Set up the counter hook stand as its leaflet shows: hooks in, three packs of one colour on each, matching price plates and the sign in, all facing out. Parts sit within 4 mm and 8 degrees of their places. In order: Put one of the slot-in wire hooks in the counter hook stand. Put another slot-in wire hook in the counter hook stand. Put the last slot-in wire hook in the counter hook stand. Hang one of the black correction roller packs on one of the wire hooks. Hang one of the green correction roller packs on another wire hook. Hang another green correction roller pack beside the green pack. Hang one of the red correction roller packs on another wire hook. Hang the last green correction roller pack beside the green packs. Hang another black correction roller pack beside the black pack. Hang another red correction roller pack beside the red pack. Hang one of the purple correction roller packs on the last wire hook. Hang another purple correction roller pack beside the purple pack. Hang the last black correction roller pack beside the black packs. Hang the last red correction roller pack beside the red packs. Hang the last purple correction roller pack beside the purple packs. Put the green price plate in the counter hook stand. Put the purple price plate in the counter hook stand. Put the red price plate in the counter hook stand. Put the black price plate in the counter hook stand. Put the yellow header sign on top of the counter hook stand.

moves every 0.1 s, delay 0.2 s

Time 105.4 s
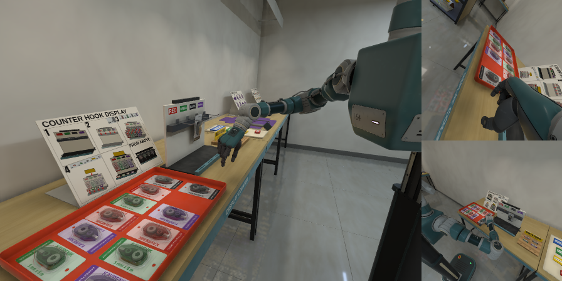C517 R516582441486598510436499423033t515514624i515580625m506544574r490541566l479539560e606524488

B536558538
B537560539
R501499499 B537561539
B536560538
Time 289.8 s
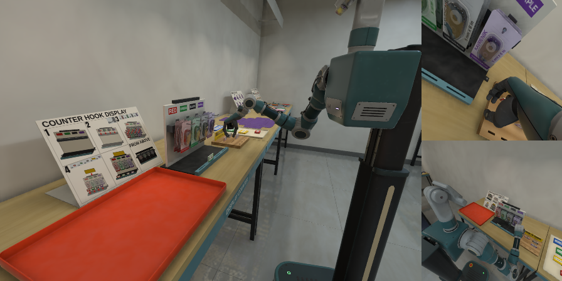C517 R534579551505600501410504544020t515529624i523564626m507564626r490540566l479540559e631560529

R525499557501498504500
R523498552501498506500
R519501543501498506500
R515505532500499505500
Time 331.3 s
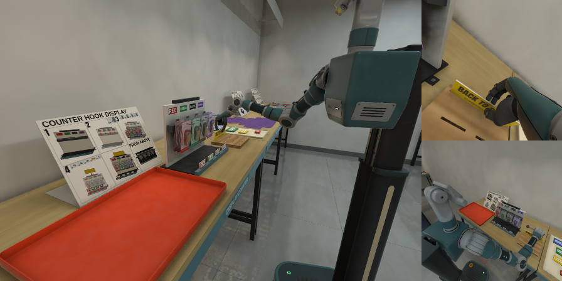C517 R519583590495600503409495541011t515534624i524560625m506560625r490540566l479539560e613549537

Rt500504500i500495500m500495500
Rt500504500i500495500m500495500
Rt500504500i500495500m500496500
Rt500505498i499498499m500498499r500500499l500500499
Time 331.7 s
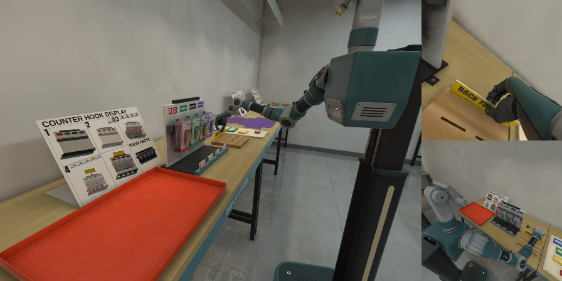C517 R519583590495600503409495541002t515538625i524555626m506554626r490540566l479539560e613549537

Rt501511496i499497498m500497497r500500497l500500498
Rt502515494i498495497m500495496l501500497
Rr500500497
Ri498493497m499493497r500500497l501501497
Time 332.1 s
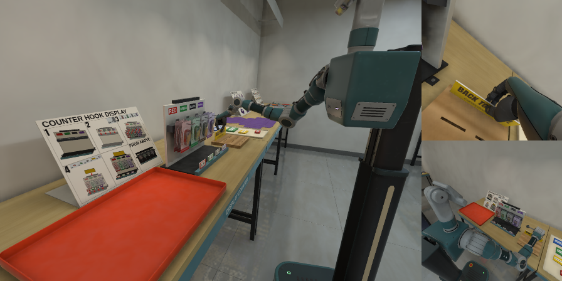C517 R519583590495600503409495541000t515540624i524554625m506554625r490540564l478539558e613549537

Rr500500497
Rr500500497l500500498
Rr500501497l500500498
hold
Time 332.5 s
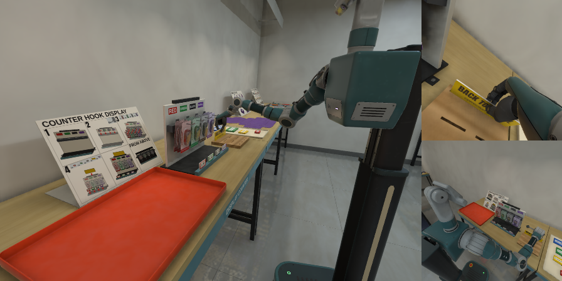C517 R519583590495600503409495541000t515540624i523553625m506553625r490540561l479540555e613549537

R501494498r500501498l500501498
R501486498
R501476498
R501470497500499499500r500501499l500501499
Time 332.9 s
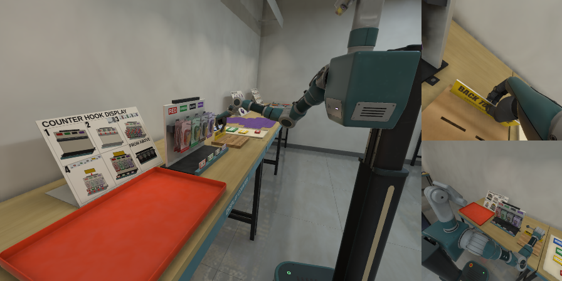C517 R519582590495600503409495540000t515540624i523553625m506553625r490541558l479540553e613549537

R501467493500497498500
R502467486500494496500
R502463478500490493500t501513496r499501499l500501499
R503459469500486490500
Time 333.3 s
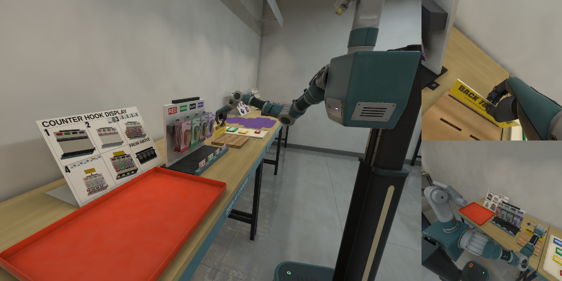C517 R519570588497600503408496538000t515540624i523553625m506553625r490542557l478541552e613544541

R503454463500483489500
R504452459500482488500
R502451458500483488500
R498451457499486490500
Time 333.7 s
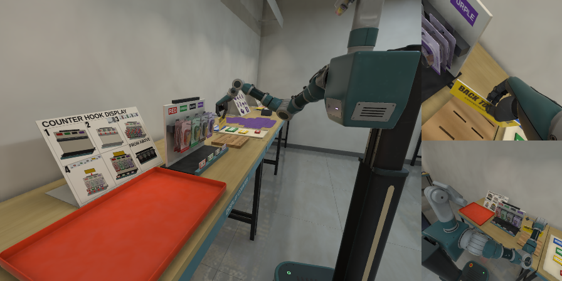C517 R521553576510599505402509519000t515540624i523553625m506553625r490542556l478542551e609536545

R492451456498491493500e470476502
R485452456496497497500e474470504
R478454457495504501500e478466505
R474457459494510504500t501513495i499494498r500501500e479469502
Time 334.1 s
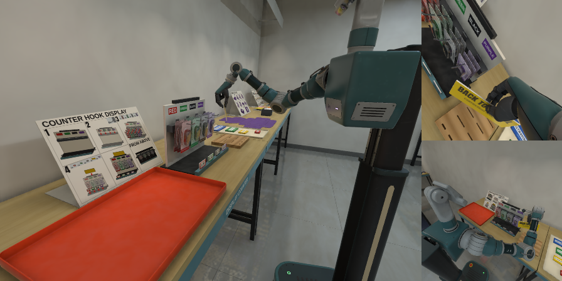C517 R520534559521597507402521503000t515540624i523553625m506553625r489542556l478542551e598526546

R469461460495513507500e474477496
R466465459498513510500
R463468458502511513500
R462470457505510516500
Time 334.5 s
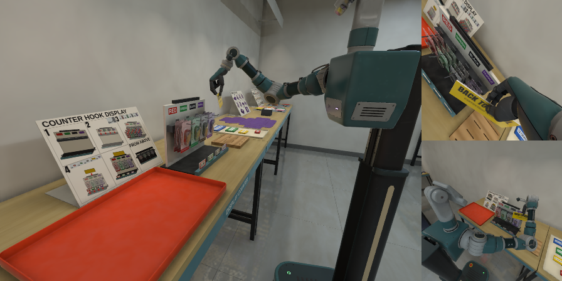C517 R509517542515599498402516515000t515540624i523553625m506553625r490543556l478542551e587516544

R462474458508509517500
R461477458510509518500
R463479460511508518500
R467482464511507516500
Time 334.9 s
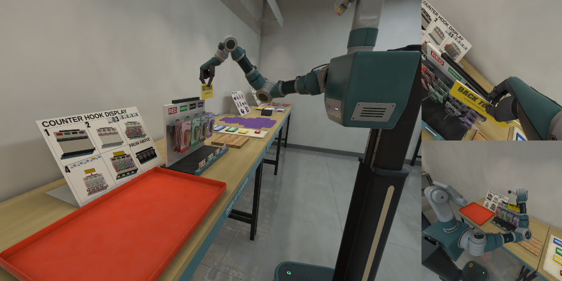C517 R493506525493600504404492529000t515540624i523553625m506553625r490543556l478542551e575514537

R474487472509505512500
R481495479506504509500
R488503486504503506500
R494511492502501504500
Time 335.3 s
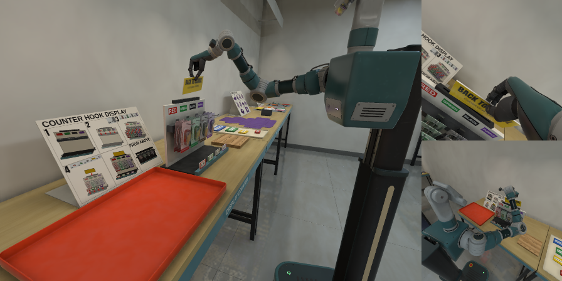C517 R479499512474595519411469534000t515540624i523553625m506553625r490543556l478542551e566514529

R498511496
R501506499
hold
hold
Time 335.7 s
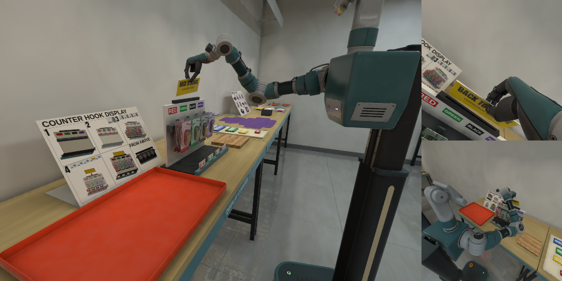C517 R476503509470593521413464535000t515540624i523553625m506553625r490543556l478542551e566517529

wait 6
R501501499
R501503499
R501505500500499500500
R501505500
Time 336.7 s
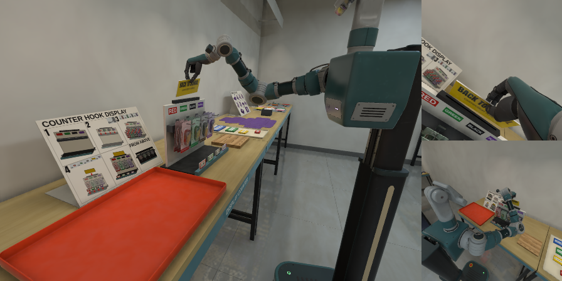C517 R476503509470593521413464535000t515540624i523553625m506553625r490543556l478542551e567517529

R501504499
R501503498
R501503498
R501502498
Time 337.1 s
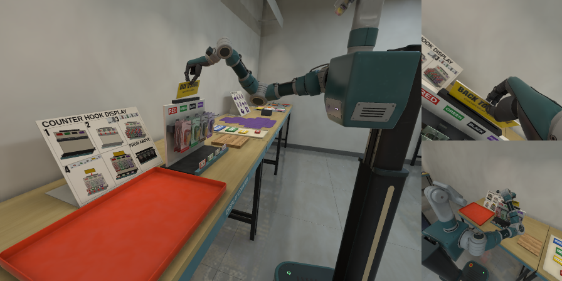C517 R476505510470593521413464534000t515540624i523553625m506553625r490543556l478542551e568519529

hold
R500500499499500497500
R498500500498500494500
R496499501496500493500
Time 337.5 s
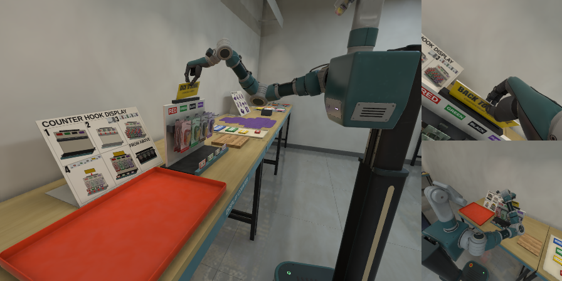C517 R476506510470593521413465534000t515540624i523553625m506553625r490543556l478542551e568519529

R495499501496501493500
R495499501495501492500
R494500502495501492500
R494500502496500492500
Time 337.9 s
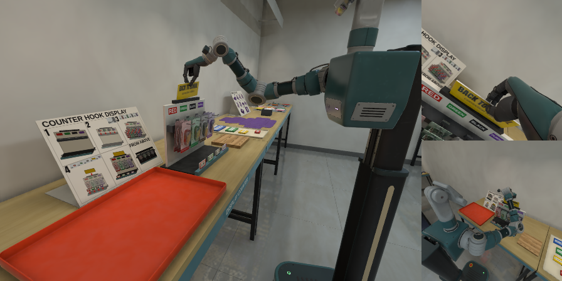C517 R475506510480597516410475536000t515540624i523553625m506553625r490543556l478542551e564515526

R495500502496500493500
R495500501496500493500
R497501500497501496500i499495498
R499502498
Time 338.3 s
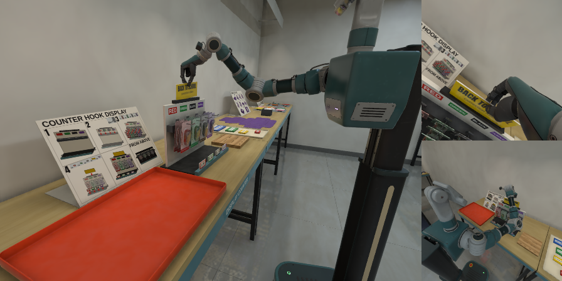C517 R472507512491599510408488538000t515540624i523553625m506553625r490543556l478542551e560511523

R502503498499500500500
R502503499
R502502501498500501500
R502502501498500502500
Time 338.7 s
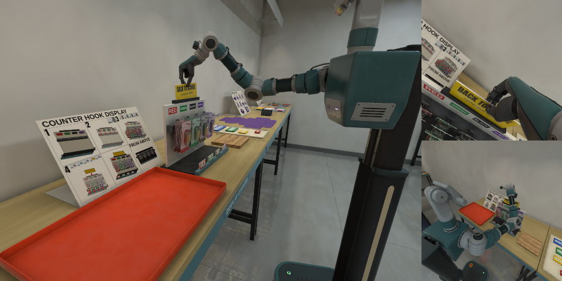C517 R472508512494600508408492539000t515540624i523554625m506553625r490543556l478542551e560511522

R502503501498500502500
R502503501498500501500
hold
hold
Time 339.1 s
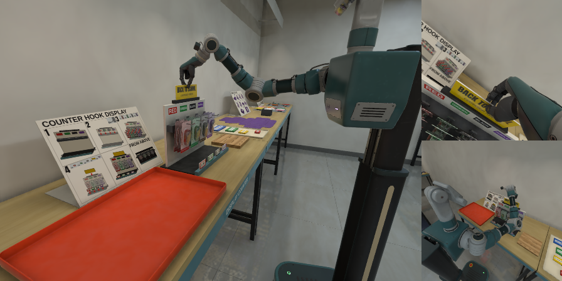C517 R472510512493600505408491539000t515540624i523554625m506553625r490543556l478542551e561513524

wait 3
R501501498
hold
hold
R501501499
hold
Rt500510496i500496499m500495497
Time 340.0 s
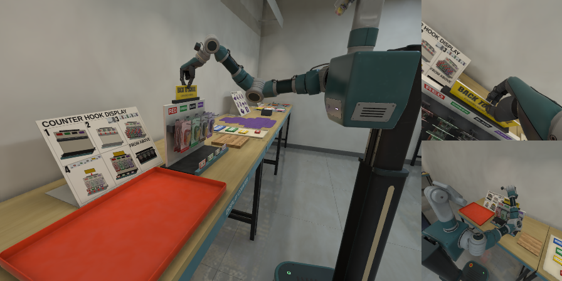C517 R472510513492600504408492539000t515539624i524554626m506553625r490543556l478542551e561513524

Rt500503499i500499500m500498499
Rt500499500i500501500m500501500
Rt500499500i499501500m500501500
Rt500498500i500502500m500502500
Rt500498500i500503500m500503500
Rt500495500i500505500m500505500r500499501l500499501
Rt500496500r500500503l501498504
Rm500503500r500498506l500499503
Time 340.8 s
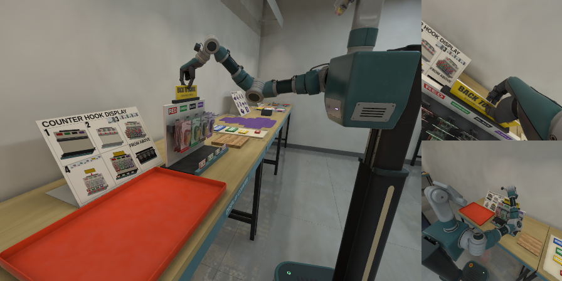C517 R472510513493600504408492539005t515537624i523557625m506556625r490543556l478542551e561514524

Rr500499503l501498505
Rr500497504l500500503
Rr500498504l500500503
Rl500500502
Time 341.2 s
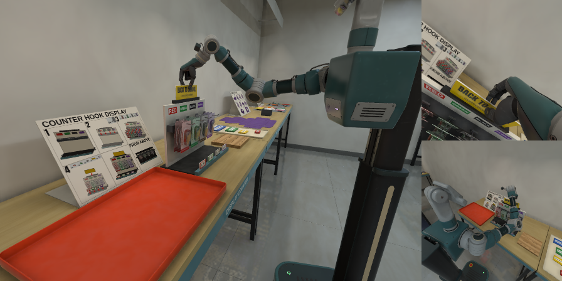C517 R472510513493600504408492539012t515534624i523560626m506560625r490541561l478540556e561514524

hold
Rr500501501
R501497498t500497500i500503500m500503500r500501501l501500501
R503488498t500491500i500508500m500509500
R506479497t500486500i500513500m500514500
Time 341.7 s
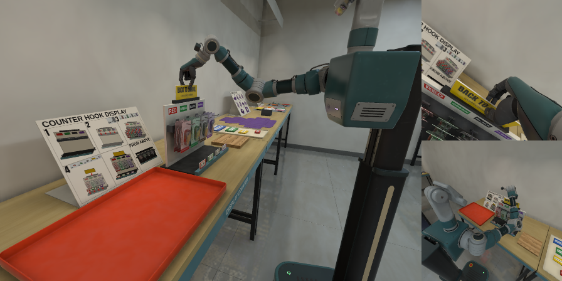C517 R472510513493600504408492539012t515533624i523560626m506560625r490540565l478540558e561513524

R513475495t500483500i500517500m500516500l500499501
R521478493t500484500i500516500m500516500e503490506
R532485492
R542493491m500505500
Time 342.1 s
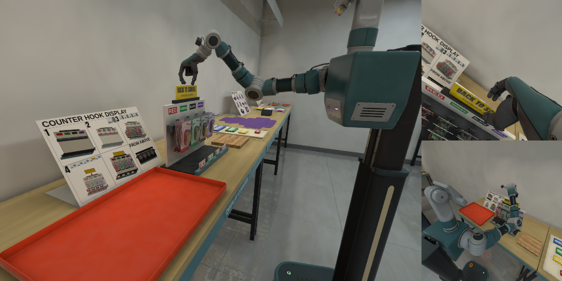C517 R476503512492600504408492539044t515517624i523577626m506577625r490540566l479539560e561509525

R552498488e528501527
R557498487e537487535
R554499488e538483533
R546499489e534484526
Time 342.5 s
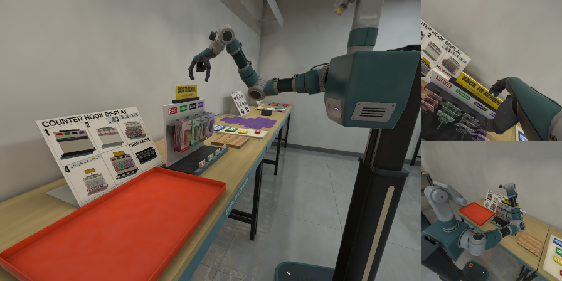C517 R493500509492600504408491539059t515510624i523584626m506584625r490540566l478539560e571509535

R533500490e526485518
R523500493e522487514
R512500495
hold
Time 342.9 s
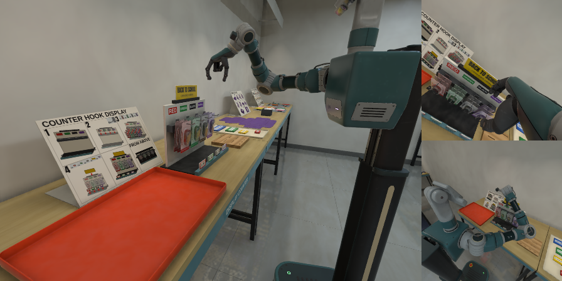C517 R510500506492600504408491539059t515510624i523584626m506584625r490540566l478539560e582503544

hold
hold
hold
hold
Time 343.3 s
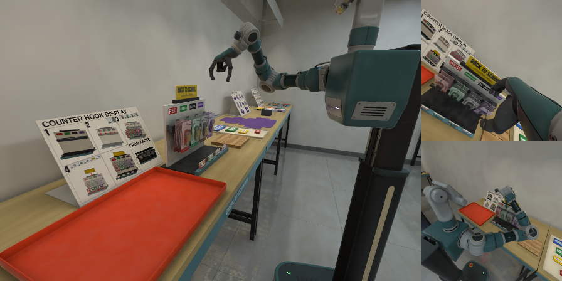C517 R512500505493600503408492539059t515510624i523584626m506584625r490540566l478539560e583502544

hold
hold
hold
hold
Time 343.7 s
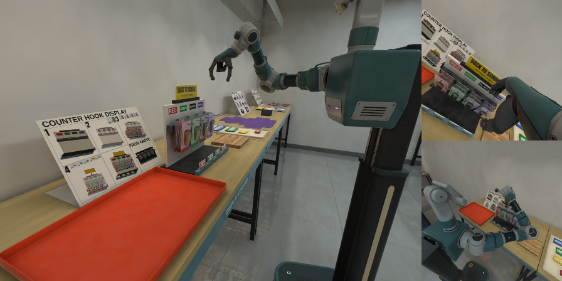C517 R512500505493600503408492539059t515510624i523584626m506584625r490540566l478539560e583502544

hold
hold
hold
hold
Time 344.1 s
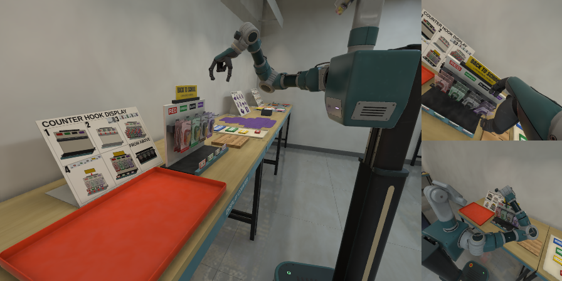C517 R512500505493600503408492539059t515510624i523584626m506584625r490540566l478539560e583502544

done
